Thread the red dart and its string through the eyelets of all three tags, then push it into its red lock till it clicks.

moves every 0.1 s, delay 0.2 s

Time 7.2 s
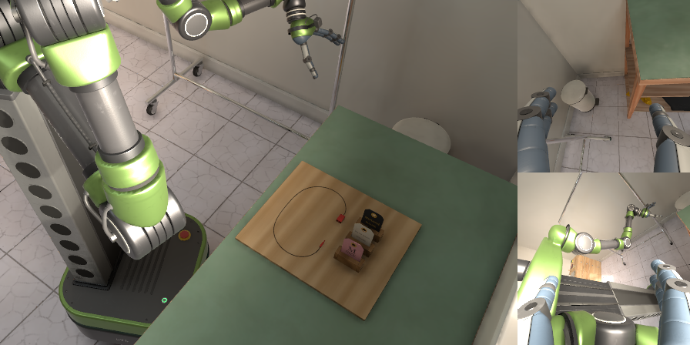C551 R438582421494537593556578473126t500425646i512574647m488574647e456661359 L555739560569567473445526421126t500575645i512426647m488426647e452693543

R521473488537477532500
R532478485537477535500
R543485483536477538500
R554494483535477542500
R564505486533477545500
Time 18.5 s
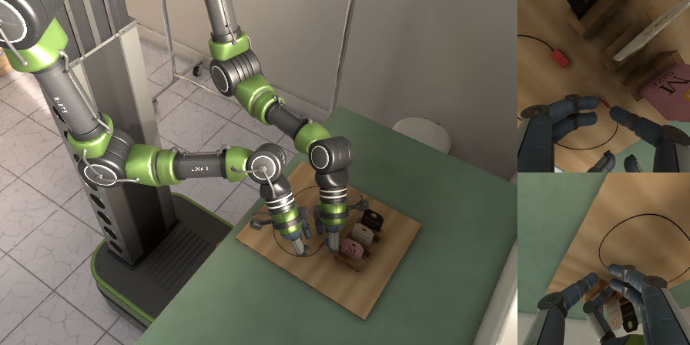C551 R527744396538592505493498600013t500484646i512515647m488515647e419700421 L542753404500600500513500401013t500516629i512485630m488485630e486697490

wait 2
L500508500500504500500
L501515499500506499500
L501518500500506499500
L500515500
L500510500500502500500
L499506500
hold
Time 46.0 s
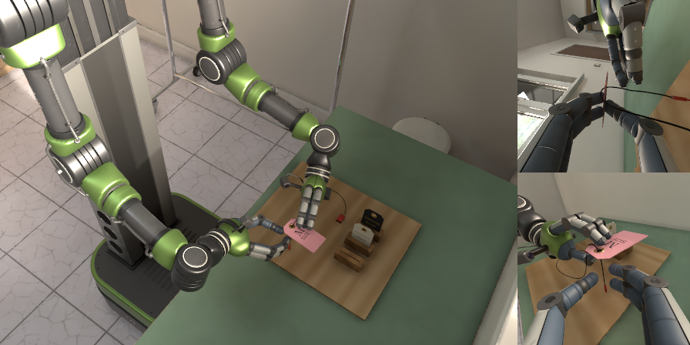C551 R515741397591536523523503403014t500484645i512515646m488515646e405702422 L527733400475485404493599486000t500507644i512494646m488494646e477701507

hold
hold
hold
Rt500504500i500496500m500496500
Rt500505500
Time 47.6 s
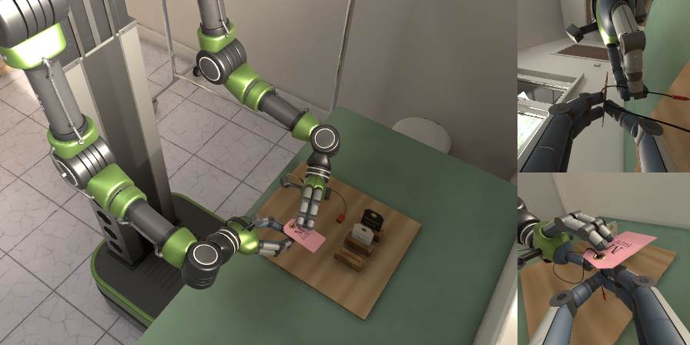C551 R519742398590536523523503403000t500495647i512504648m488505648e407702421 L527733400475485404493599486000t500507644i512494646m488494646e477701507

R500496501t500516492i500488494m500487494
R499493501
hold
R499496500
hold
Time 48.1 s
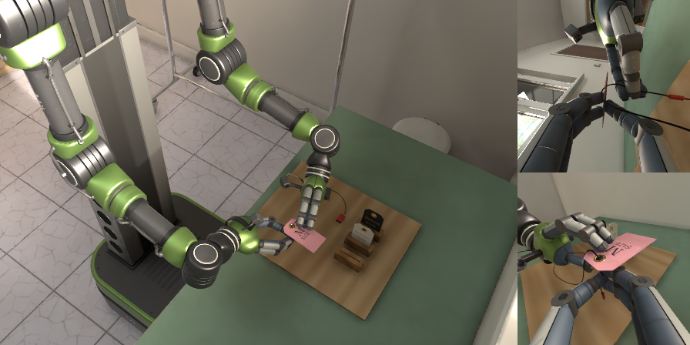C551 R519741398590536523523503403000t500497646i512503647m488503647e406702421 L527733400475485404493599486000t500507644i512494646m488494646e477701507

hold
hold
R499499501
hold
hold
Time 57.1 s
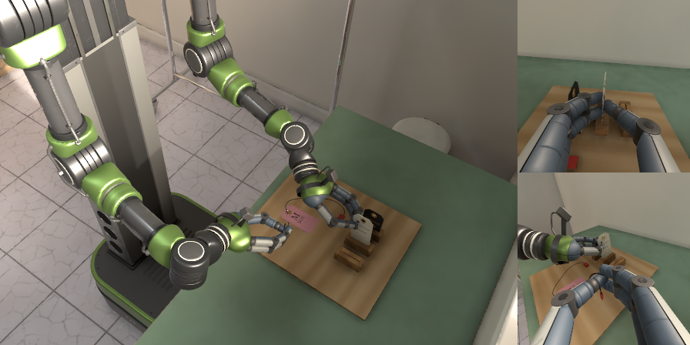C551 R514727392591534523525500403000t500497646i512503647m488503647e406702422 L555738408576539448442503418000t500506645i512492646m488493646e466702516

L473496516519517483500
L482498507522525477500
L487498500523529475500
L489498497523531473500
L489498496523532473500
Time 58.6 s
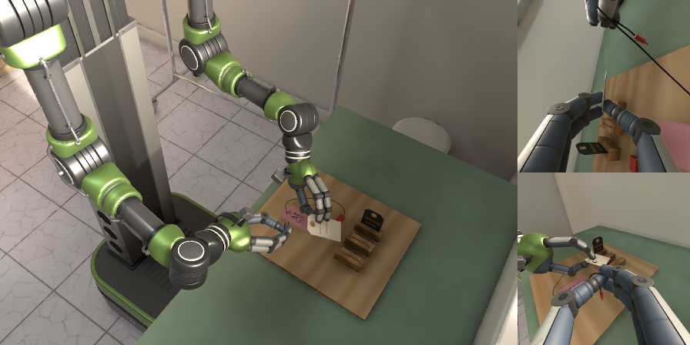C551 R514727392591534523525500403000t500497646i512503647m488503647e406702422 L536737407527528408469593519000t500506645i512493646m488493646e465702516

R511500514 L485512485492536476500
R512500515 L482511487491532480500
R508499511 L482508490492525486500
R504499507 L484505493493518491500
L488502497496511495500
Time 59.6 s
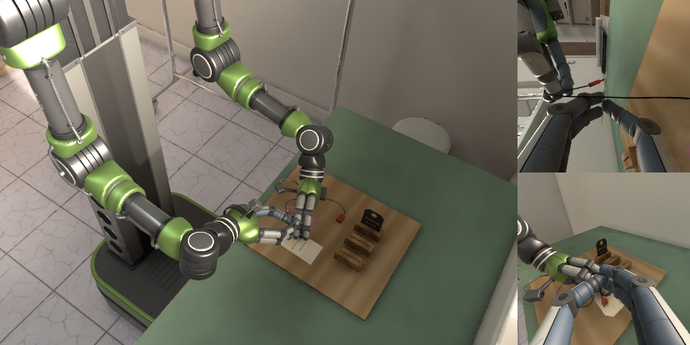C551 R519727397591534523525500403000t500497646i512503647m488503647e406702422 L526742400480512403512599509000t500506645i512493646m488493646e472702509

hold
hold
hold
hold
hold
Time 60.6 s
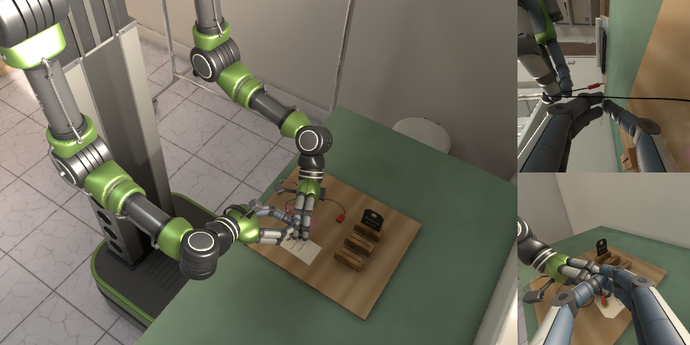C551 R519727397591534523525500403000t500497646i512503647m488503647e406702422 L525743399480512403512599509000t500506645i512493646m488493646e472702509

hold
hold
hold
hold
hold
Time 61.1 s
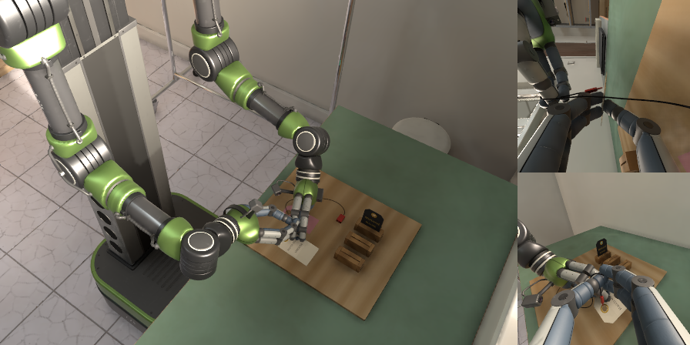C551 R519727397591534523525500403000t500497646i512503647m488503647e406702422 L524744399480512403512599509000t500506645i512493646m488493646e472702510

hold
L500499501
L501499502
L501499503
L501499503
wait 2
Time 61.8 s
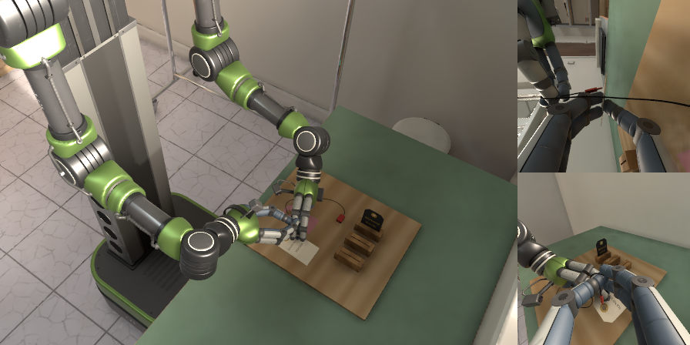C551 R519727397591534523525500403000t500497646i512503647m488503647e406702422 L525744400480512403512599509000t500506645i512493646m488493646e472702510

hold
hold
hold
hold
hold
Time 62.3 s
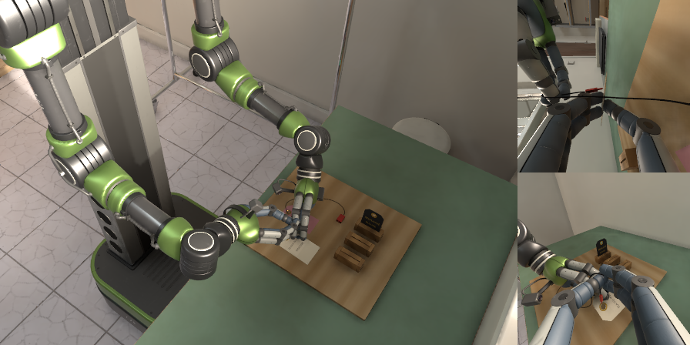C551 R519727397591534523525500403000t500497646i512503647m488503647e406702422 L525744400480512403512599509000t500506645i512493646m488493646e471702510

L502500503
L503500504
L504499504
L502497503
L501494501
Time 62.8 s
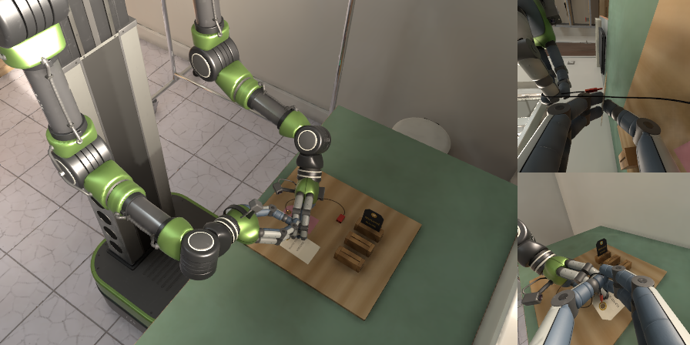C551 R519727397591534523525500403000t500497646i512503647m488503647e406702422 L525744401480512403512599509000t500506645i512493646m488493646e472702510

L501491501499501500500
L501490500499501502500
L501489500499501503500
L502488500498502507500
L502486499497502510500
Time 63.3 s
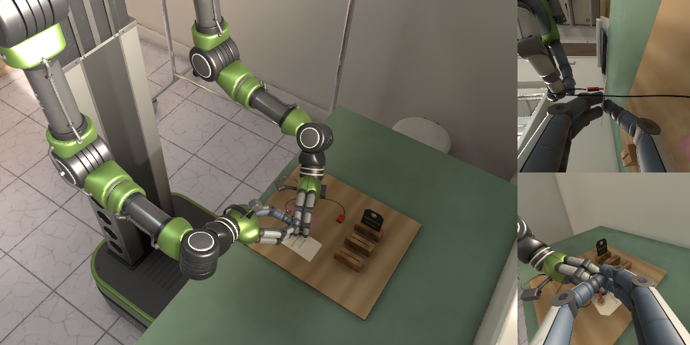C551 R519727397591534523525500403000t500498646i512503647m488503647e406702422 L526741401479511403511599509000t500506645i512493646m488493646e472702510

L503486499497503510500
L502486499498502509500
L502487499498502507500
L501488499498502506500
L500491499
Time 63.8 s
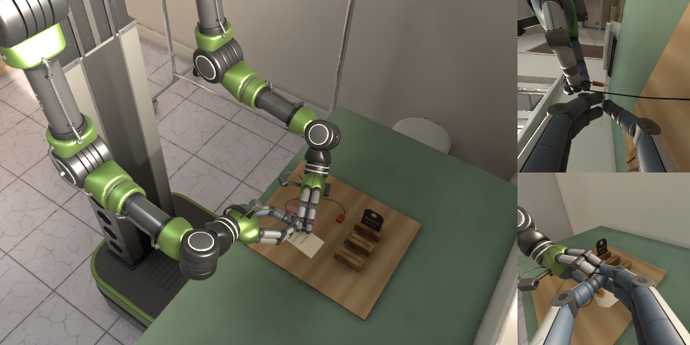C551 R519727397591534523525500403000t500498646i512503647m488503647e406702422 L527737401475506403501600506000t500506645i512493646m488493646e475701508

hold
hold
L499498500500500501500
hold
hold
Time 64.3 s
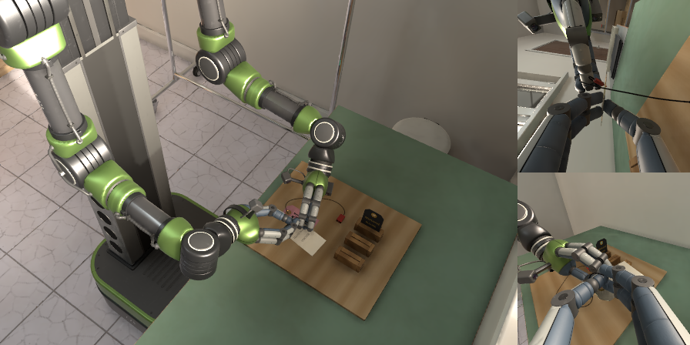C551 R519727397591534523525500403000t500498646i512503647m488503647e406702422 L528734400474503404496600504000t500506645i512493646m488493646e476701507

hold
L498506502501499496500
L497513503502498492500
L495520504503497489500
L495523504503497489500
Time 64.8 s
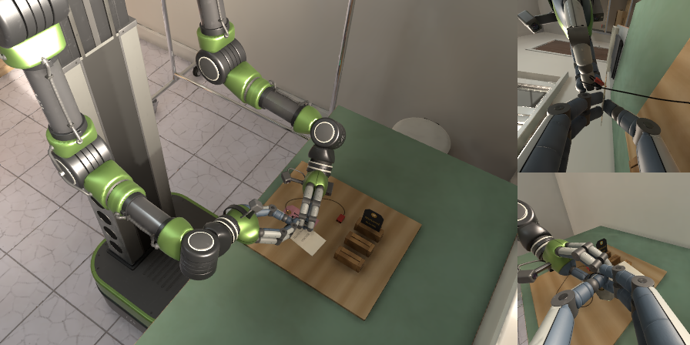C551 R519727397591534523525500403000t500498646i512503647m488503647e406702422 L527734400474504403497600505000t500506645i512493646m488493646e475701507

L495524503503497490500
L495522502502497491500
L496516502502498493500
hold
L499503501
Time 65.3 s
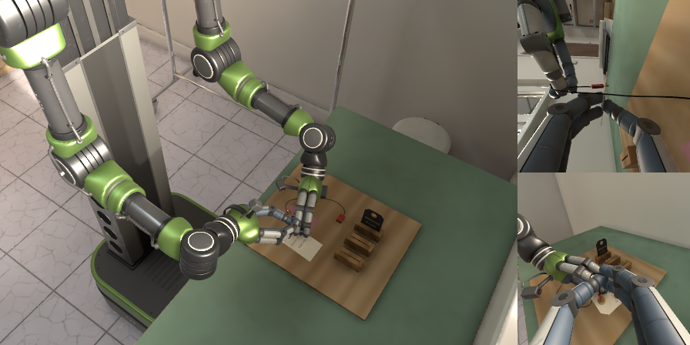C551 R519727397591534523525500403000t500498646i512503647m488503647e406702422 L526743401479510403510599508000t500506645i512493646m488493646e472702510

hold
hold
hold
hold
hold
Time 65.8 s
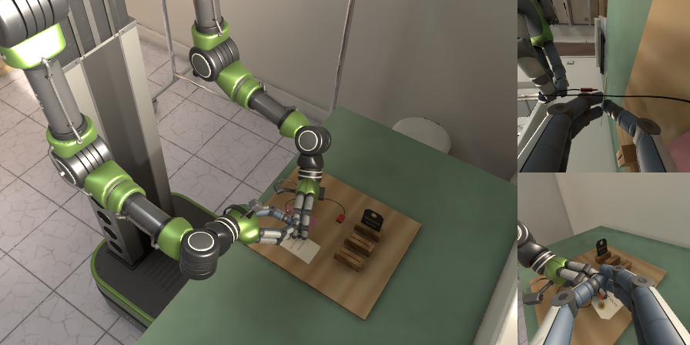C551 R519727397591534523525500403000t500498646i512503647m488503647e406702422 L526745401480512403513599509000t500506645i512493646m488493646e472702510

hold
hold
hold
hold
hold
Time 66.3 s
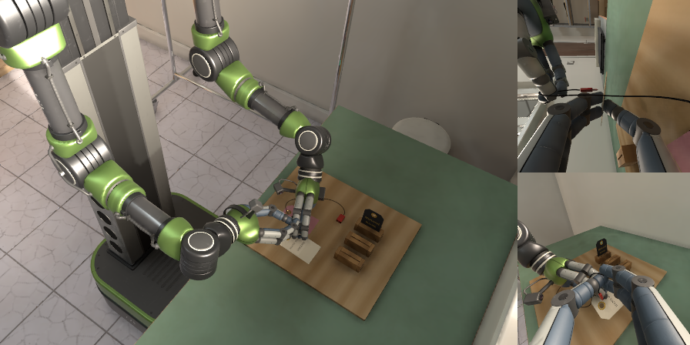C551 R519727397591534523525500403000t500498646i512503647m488503647e406702422 L526745401480512403513599510000t500506645i512493646m488493646e472702510

L501498500
L503497500
L505496499
L505496499
L504497499
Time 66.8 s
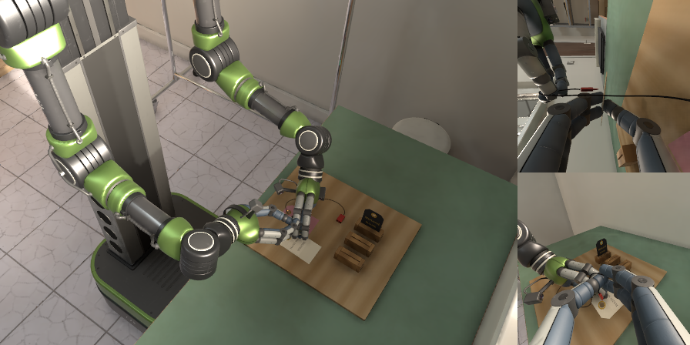C551 R519727397591534523525500403000t500498646i512503647m488503647e406702422 L526744401480512403513599509000t500506645i512493646m488493646e472702509

L502498500
hold
hold
L499499501
hold
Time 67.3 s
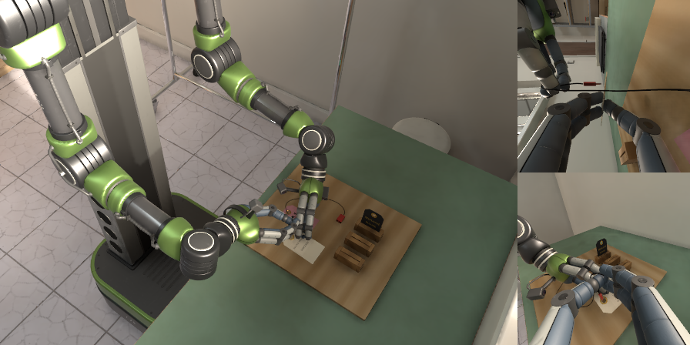C551 R519727397591534523525500403000t500498646i512503647m488503647e406702422 L528744401480512403513599509000t500506645i512493646m488493646e473701509

hold
hold
L498499501500500501500
L498498501t500490495m500510496
L498496502
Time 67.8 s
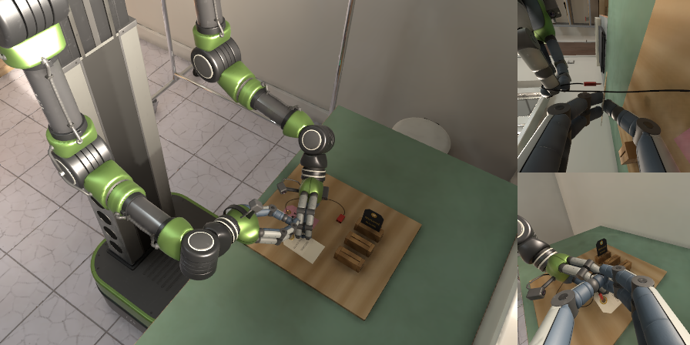C551 R519727397591534523525500403000t500498646i512503647m488503647e406702422 L528744401480512403512599510000t500506645i512493646m488493646e473701509

L499493502
L499491502
L500490501499500501500
L499489501498501503500
L500488501498502507500
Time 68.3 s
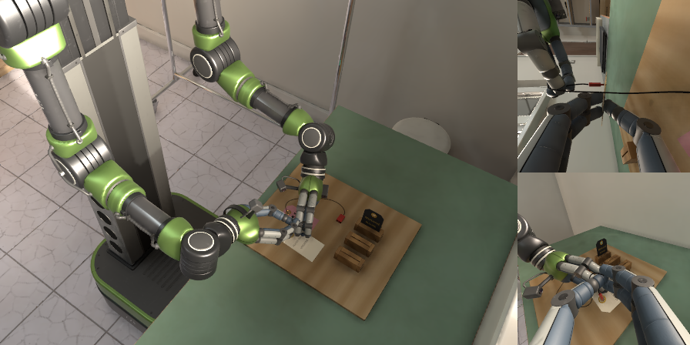C551 R519727397591534523525500403000t500498646i512503647m488503647e406702422 L527741401480512403511599509000t500506645i512493646m488493646e472702509

L500485501497503510500
L500486500497503510500
L500487499497502509500
L500488497498502507500
L500489497498501506500
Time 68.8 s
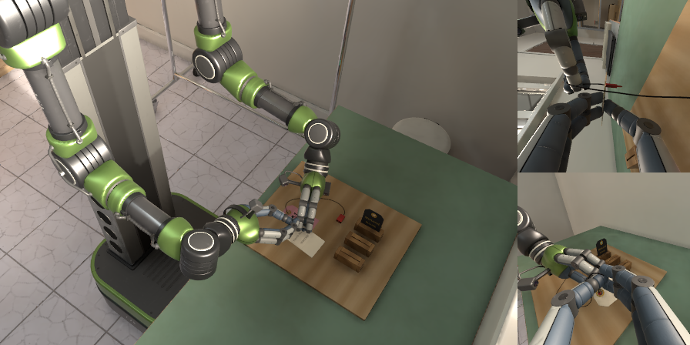C551 R519727397591534523525500403000t500498646i512503647m488503647e406702422 L527736401476506403501600506000t500506645i512493646m488493646e474701508

L499491498499501504500
L499495499
hold
hold
hold
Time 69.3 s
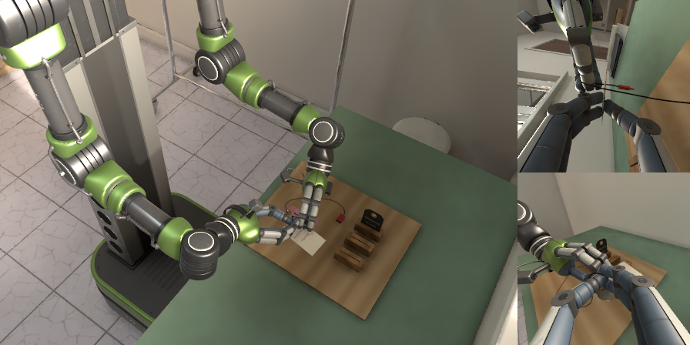C551 R519727397591534523525500403000t500498646i512503647m488503647e406702422 L527733400475503403495600505000t500506645i512493646m488493646e476701507

hold
hold
hold
Rt500514493i500489495
Rt500508495i500494496m500493496
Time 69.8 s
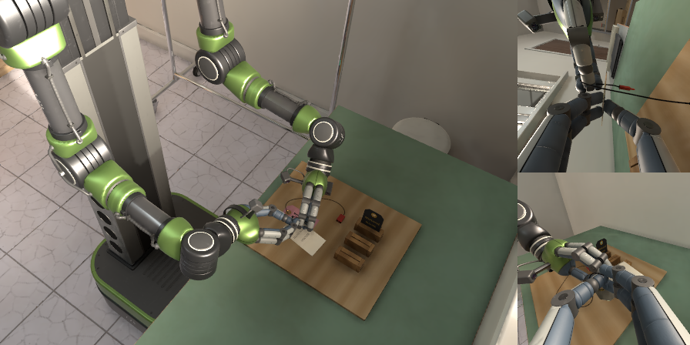C551 R519727397591534523525500403000t500498646i512503647m488503647e406702422 L527733400474503403495600505000t500506645i512493646m488493646e476701507

Rt500497498i500504499m500503498
Rt500488500i500511500m500511500
Rt500486500i500511500m500512500
Rt500486501m500512501
Rt500494500m500505500
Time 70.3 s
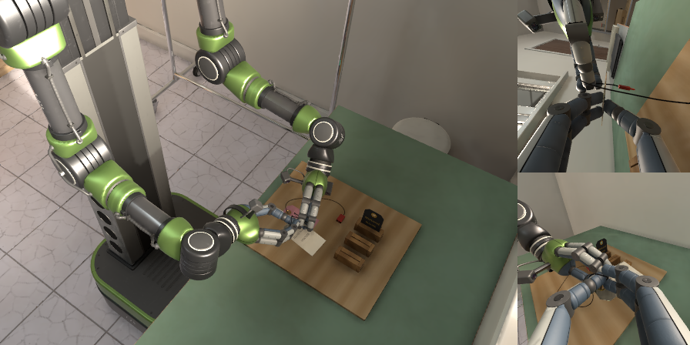C551 R519727397591534523525500403004t500489645i512510646m488510646e406702422 L527733400475503403495600505000t500506645i512493646m488493646e476701507

Rt500499500
hold
R495499500 Lt500487494i500509497m500508497
R489499499
R481501498
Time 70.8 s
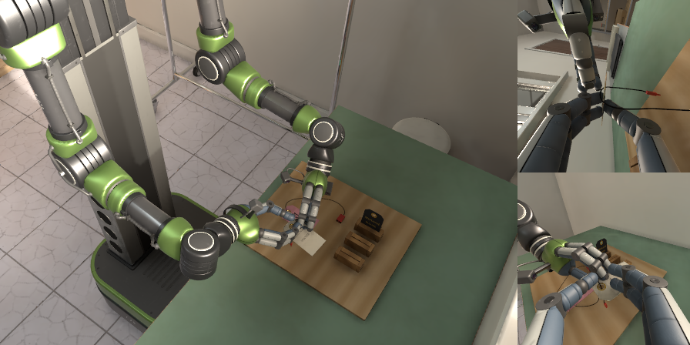C551 R519727397591534523525500403015t500483645i512514646m488516647e406702422 L527733400475503403495600505000t500506645i512493646m488493646e476701507

R474504497
R473509497
R475515498 L499499501499500500500
R482522499 L500500501495500501500
R490528500 L500500500490500501500
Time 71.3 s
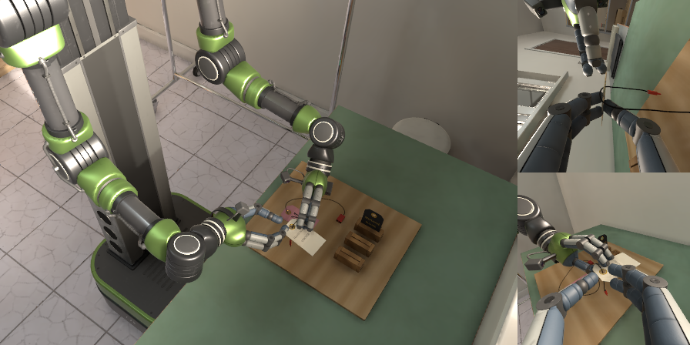C551 R511729396591534523525500403014t500484645i512514646m488516647e402702425 L527733400474503403495600505000t500506645i512493646m488493646e476701507

R498528501 L500501500486500501500
R503525501 L500501500484500501500
R507517501 L500500501488500501500
R510509501
R509504501 L499499501
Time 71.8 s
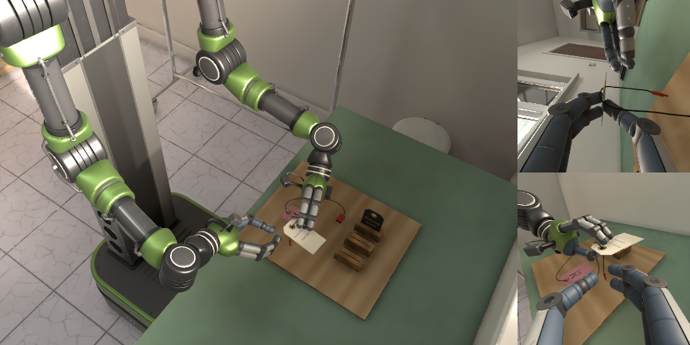C551 R509739396591534524525500403014t500484645i512514646m488516647e402702425 L527734400474487404494599489000t500506645i512493646m488493646e477701506

hold
hold
hold
hold
hold
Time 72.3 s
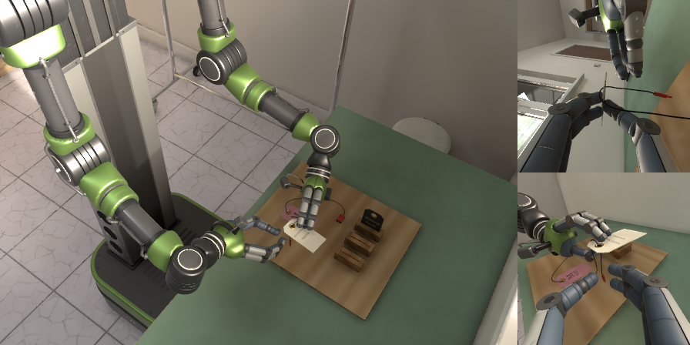C551 R511740396591534524525500403014t500484645i512514646m488516647e404702423 L527733400474485405493599486000t500506645i512493646m488493646e477701506

hold
hold
Lt500489494i500510495m500509496
R503497502502501502500
R509493505505503505500
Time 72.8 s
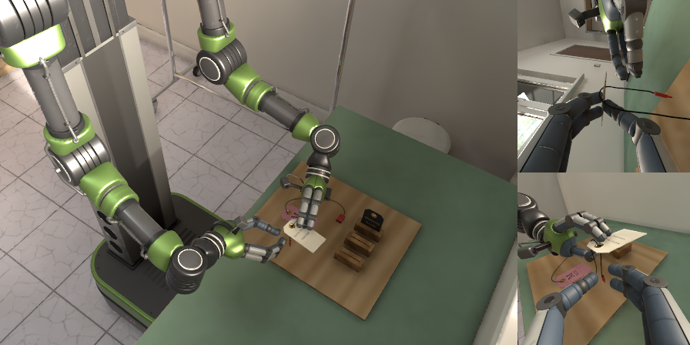C551 R511740396591534523525500403014t500484645i512514646m488516647e404702423 L527733400474485405493599486000t500506645i512493646m488493646e477701506

R515492507506504506500
R517494508505503505500
R516498506
R512501505
R508502503
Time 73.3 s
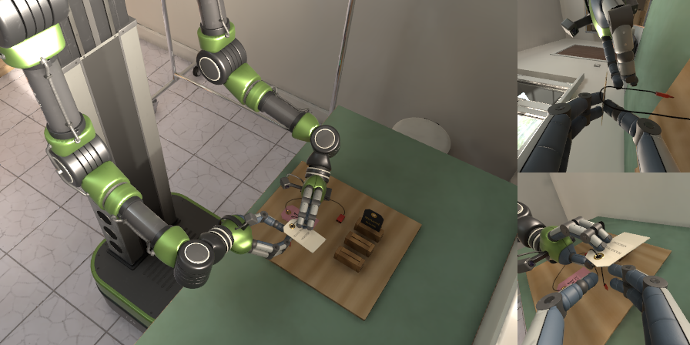C551 R516739398590538522521507403014t500484645i512514646m488516647e405702422 L527733400474485405493599486000t500506645i512493646m488493646e477701506

hold
hold
hold
Rt500504500i500496500m500495500
hold
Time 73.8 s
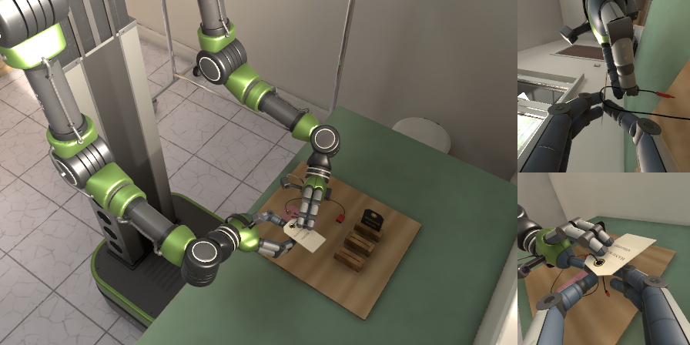C551 R519739398590538522521507403014t500484645i512514646m488516647e406702422 L527733400474485405493599486000t500506645i512493646m488493646e477701506

Rt500504500i500496500m500495500
Rt500504500i500496500m500495500
Rt500504500i500496500m500495500
Rt500504500i500496500m500495500
Rt500504500i500495500m500495500
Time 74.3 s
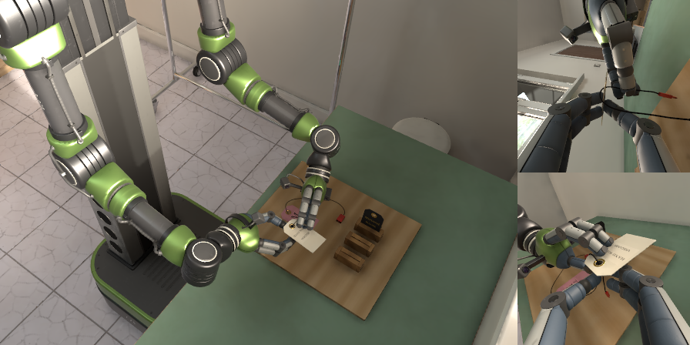C551 R519739398590538522521507403003t500489645i512509646m488509647e406702422 L527733400474485405493599486000t500506645i512493646m488493646e477701506

Rt500504500i500495500m500495500
Rt500504500i500495500m500495500
Rt500505500i500495500m500495500
Rt500505500
Rt500503499i500497499m500496499
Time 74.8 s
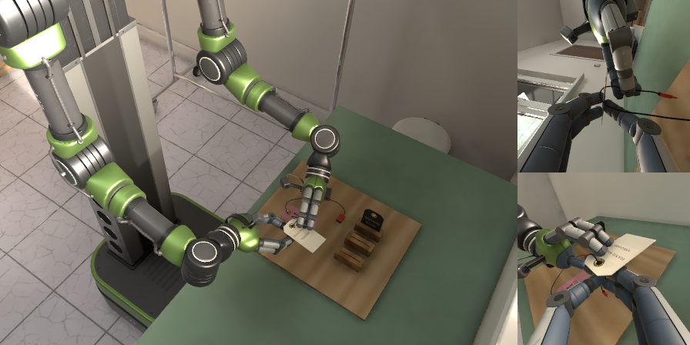C551 R519739398590538522521507403000t500493646i512504647m488504648e406702422 L527733400474485405493599486000t500506645i512493646m488493646e477701506

Rt500509496i500492497m500491496
Rt500514493i500488495m500488494
Rt500515492i500487494m500487493
hold
hold
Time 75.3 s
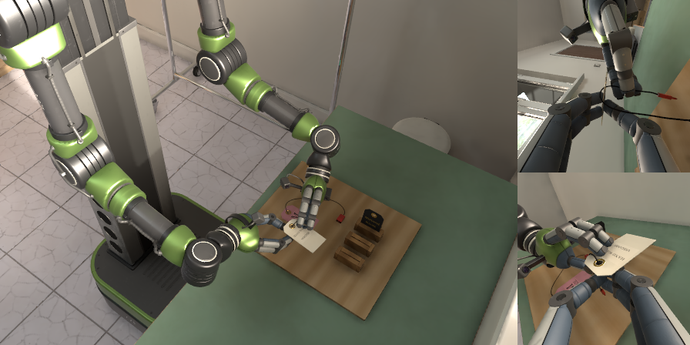C551 R519739398590538522521507403000t500496646i512502647m488502647e406702422 L527733400474485405493599486000t500506645i512493646m488493646e477701506

hold
hold
hold
R499501500
R499505501
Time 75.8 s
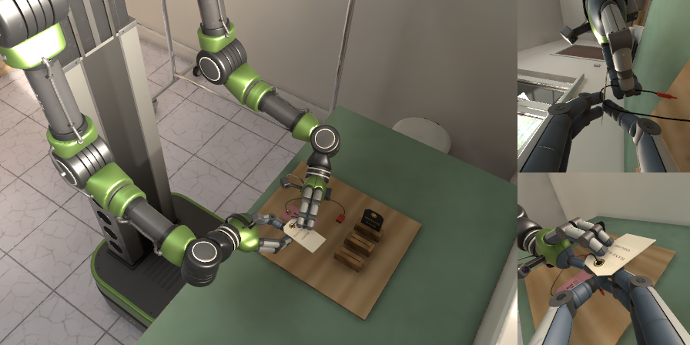C551 R519739398590538522521507403000t500496645i512502647m488501647e406702422 L527733400474485405493599486000t500506645i512493646m488493646e477701506

R499506501
R499505501
hold
hold
hold
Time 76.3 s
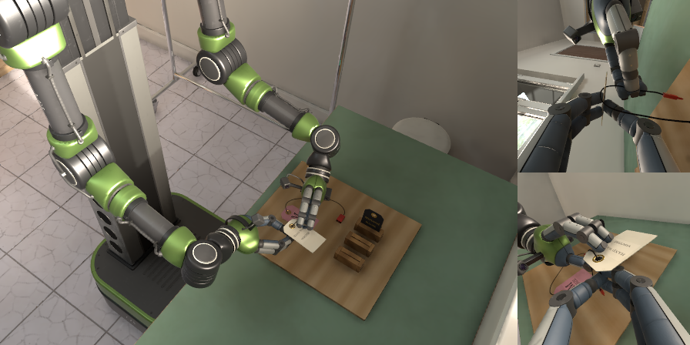C551 R519741398590538522521507403000t500496645i512502647m488501647e406702421 L527733400474485405493599486000t500506645i512493646m488493646e477701506

hold
hold
hold
R498500498 L500498508499501495500
R496499494 L500497516499502491500
R493499489 L499499523501503485500
